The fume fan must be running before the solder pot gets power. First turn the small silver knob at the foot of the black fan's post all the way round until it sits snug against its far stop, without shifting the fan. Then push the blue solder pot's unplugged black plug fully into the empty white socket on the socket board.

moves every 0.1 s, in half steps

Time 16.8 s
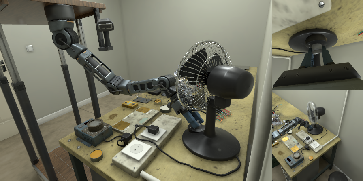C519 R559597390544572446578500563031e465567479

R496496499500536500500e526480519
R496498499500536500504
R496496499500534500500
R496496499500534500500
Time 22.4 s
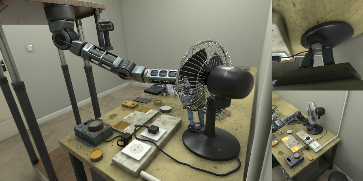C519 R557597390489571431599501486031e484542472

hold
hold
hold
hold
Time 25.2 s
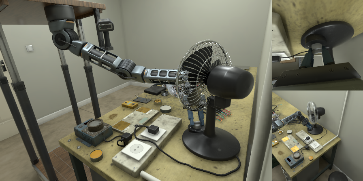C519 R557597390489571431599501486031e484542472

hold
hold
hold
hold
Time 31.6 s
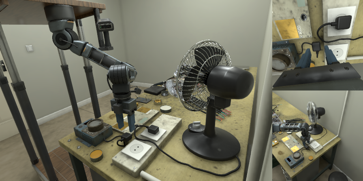C519 R482591389499600498583499445047e483547479

hold
hold
hold
hold
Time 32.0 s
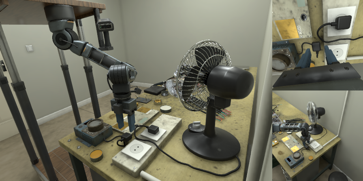C519 R482591389499600498583499445047e483547479

hold
hold
hold
hold
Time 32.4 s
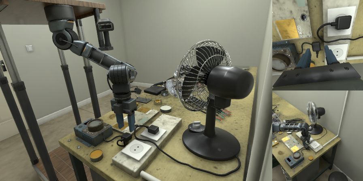C519 R482591389499600498583499445047e483547479

hold
hold
hold
hold
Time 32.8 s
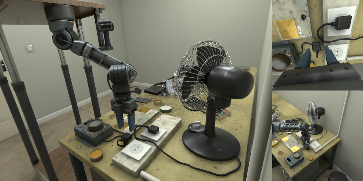C519 R482591389499600498583499445047e483547479

hold
hold
hold
hold
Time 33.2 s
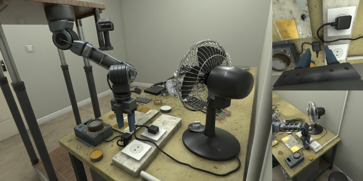C519 R482591389499600498583499445047e483547479

hold
hold
hold
hold
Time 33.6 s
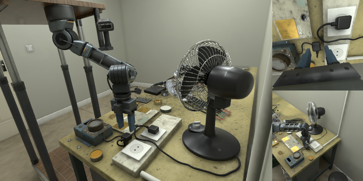C519 R482591389499600498583499445047e483547479

hold
hold
hold
hold
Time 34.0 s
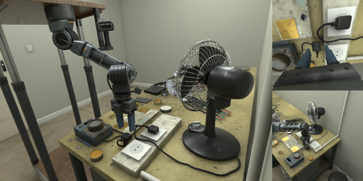C519 R482591389499600498583499445047e483547479

hold
hold
hold
hold
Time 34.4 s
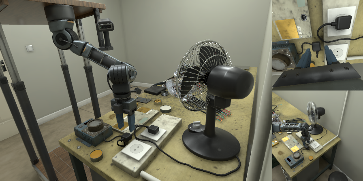C519 R482591389499600498583499445047e483547479

hold
hold
hold
hold
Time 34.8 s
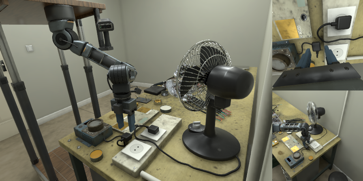C519 R482591389499600498583499445047e483547479

hold
hold
hold
hold
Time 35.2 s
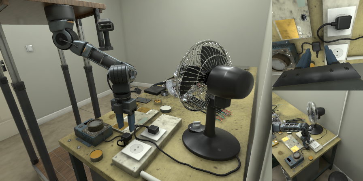C519 R482591389499600498583499445047e483547479

hold
hold
hold
hold
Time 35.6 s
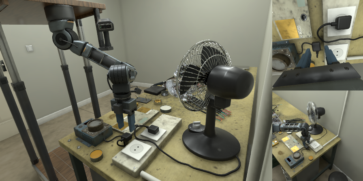C519 R482591389499600498583499445047e483547479

hold
hold
hold
R498500501500502500497
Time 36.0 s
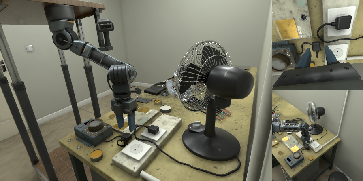C519 R482591389499600498583499445047e483547479

R494510500500506502500
R492522500499510504500
R492532500500508502500
R494536500500506500500
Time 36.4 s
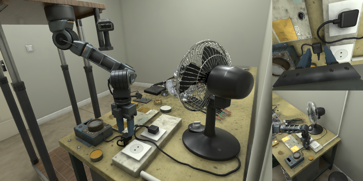C519 R481597389497600498580501440044e481549479

R496530501
R498522501
R498512501
hold
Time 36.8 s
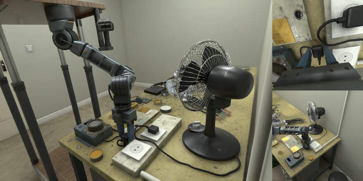C519 R481602389497600498579501439044e480551480

hold
hold
hold
hold
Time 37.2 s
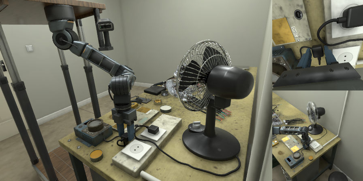C519 R481602389497600498579501439044e480551480

hold
hold
hold
hold
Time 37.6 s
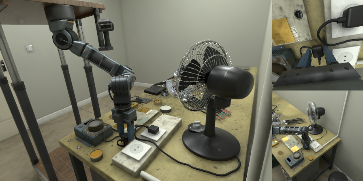C519 R481602389497600498579501439044e480551480

hold
hold
hold
hold
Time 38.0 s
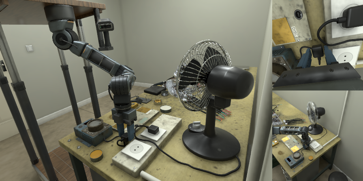C519 R481602389497600498579501439044e480551480

hold
R498496500500500500460
R498496500500500500460
R500496500500500500460
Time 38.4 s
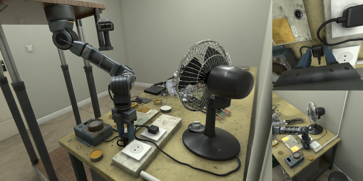C519 R481602388497600498579501439044e480551480

hold
R498498501498500500462
hold
R498496501
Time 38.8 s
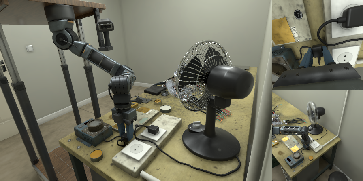C519 R481602389497600497579500439035e480551480

R498476500
R498448500
R501426496500510500500
R502420490500522500500e537440485
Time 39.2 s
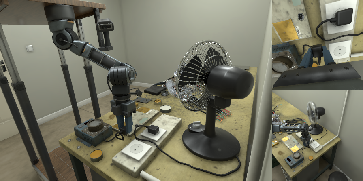C519 R481592388497600497577500437035e482547479

R506438483500538500500e544422480
R510464476500552498500e533434475
R511484472500560498500e518456471
R511492472499560498500e509470473
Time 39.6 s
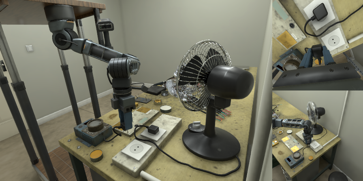C519 R483584383497600499550500413035e489534474

R511496474499560498500e506474475
R511498474499560498500e505476472
R511496472499560498500e505474472
R511498474499560498500e505472472
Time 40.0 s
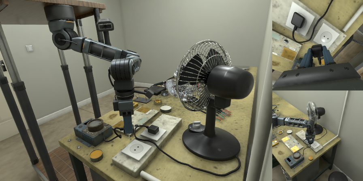C519 R486585377498600500500500400035e491528468

R511498472499562498500e501478471
R513498474499560498500e501478471
R511496474499558498500e499480471
R510496476500554498500
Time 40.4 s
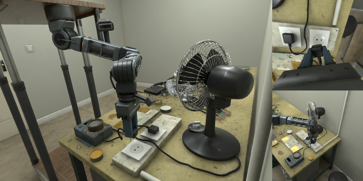C519 R489585371499600500456500410035e491523462

R507498479500546498500
R506498485499534498500
R502496492498520500500
hold
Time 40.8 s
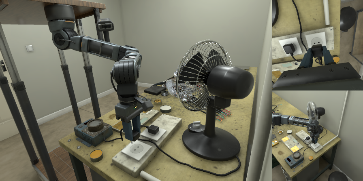C519 R490586368499600500438500422035e490521458

hold
hold
hold
hold
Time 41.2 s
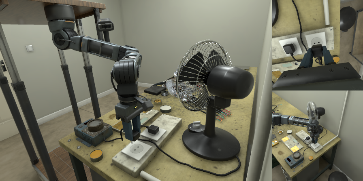C519 R490586368499600500438500422035e490521458

hold
hold
hold
hold
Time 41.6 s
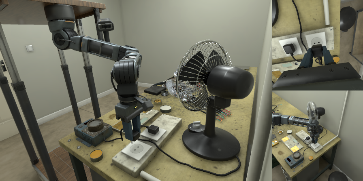C519 R490586368499600500438500422035e490521458

hold
hold
hold
hold
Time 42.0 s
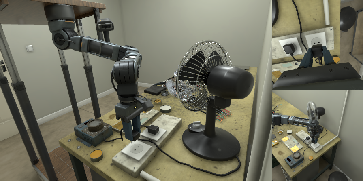C519 R490586368499600500438500422035e490521458

hold
hold
hold
hold
